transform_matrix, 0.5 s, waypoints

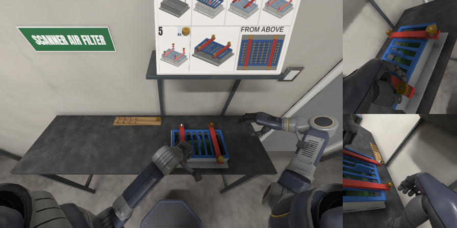R 453 -378 181, 21 31 -93, 53 76 38, 65, tips 15 7 124, 21 86 126, 4 87 125, -12 87 122, -28 89 109. L 336 -62 101, 0 0 -100, -82 58 0, 6, tips -1 -32 124, 30 -63 125, 7 -45 70, -10 -41 62, -21 -41 56. Base. Head 0 49. Camera 111 -2 685, 66 0 -75, 0 -100 0
right matrix: -0.820 0.533 0.210 0.453 0.573 0.758 0.311 -0.378 0.006 0.376 -0.927 0.181; gripper: 0.065; thumb: 0.015 0.007 0.124; index: 0.021 0.086 0.126; middle: 0.004 0.087 0.125; ring: -0.012 0.087 0.122; little: -0.028 0.089 0.109
left matrix: -0.578 -0.816 0.002 0.336 -0.816 0.578 0.000 -0.062 -0.001 -0.002 -1.000 0.101; gripper: 0.006; thumb: -0.001 -0.032 0.124; index: 0.030 -0.063 0.125; middle: 0.007 -0.045 0.070; ring: -0.010 -0.041 0.062; little: -0.021 -0.041 0.056
base: 0.000 0.000 0.000
head: 0.001 0.850

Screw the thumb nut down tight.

right matrix: -0.821 0.530 0.210 0.453 0.570 0.761 0.310 -0.377 0.004 0.374 -0.927 0.181; gripper: 0.064; thumb: 0.015 0.006 0.124; ring: -0.013 0.087 0.122
left matrix: -0.573 -0.819 0.002 0.336 -0.819 0.573 -0.006 -0.063 0.003 -0.005 -1.000 0.101; gripper: 0.000; thumb: 0.017 -0.034 0.123; index: 0.016 -0.060 0.124
